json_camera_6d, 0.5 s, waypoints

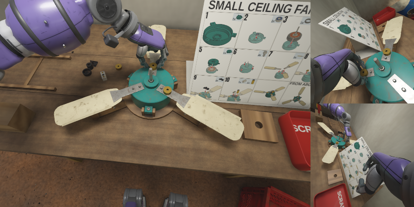R 440 -73 205, 0 48 88, -60 -70 38, 16, tips 17 25 106, 17 69 108, 6 44 74, -10 40 66. L -10 -131 498, -1 48 88, -97 19 -12, 27, tips 14 -27 124, 25 -68 126, 6 -69 125, -10 -43 56. Base. Head 6 61. Camera 468, 0 -48 -88
{"right": {"position": [0.440, -0.073, 0.205], "rotation": [-0.801, 0.528, -0.282, -0.598, -0.703, 0.385], "gripper": 0.016, "thumb": [0.017, 0.025, 0.106], "index": [0.017, 0.069, 0.108], "middle": [0.006, 0.044, 0.074], "ring": [-0.010, 0.040, 0.066]}, "left": {"position": [-0.010, -0.131, 0.498], "rotation": [0.226, 0.856, -0.465, -0.974, 0.193, -0.118], "gripper": 0.027, "thumb": [0.014, -0.027, 0.124], "index": [0.025, -0.068, 0.126], "middle": [0.006, -0.069, 0.125], "ring": [-0.010, -0.043, 0.056]}, "base": [0.000, 0.000, 0.000], "head": [0.097, 1.070]}

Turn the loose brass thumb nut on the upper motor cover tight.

{"right": {"position": [0.440, -0.073, 0.206], "rotation": [-0.801, 0.528, -0.282, -0.598, -0.703, 0.385], "gripper": 0.016, "thumb": [0.017, 0.025, 0.106], "index": [0.017, 0.069, 0.108], "middle": [0.006, 0.043, 0.074], "ring": [-0.010, 0.040, 0.066]}, "left": {"position": [-0.009, -0.130, 0.498], "rotation": [0.775, 0.554, -0.304, -0.632, 0.679, -0.374], "gripper": 0.029, "thumb": [0.014, -0.025, 0.125], "index": [0.024, -0.070, 0.126], "middle": [0.007, -0.069, 0.125], "ring": [-0.010, -0.041, 0.065]}, "base": [0.000, 0.000, 0.000], "head": [0.098, 1.069]}
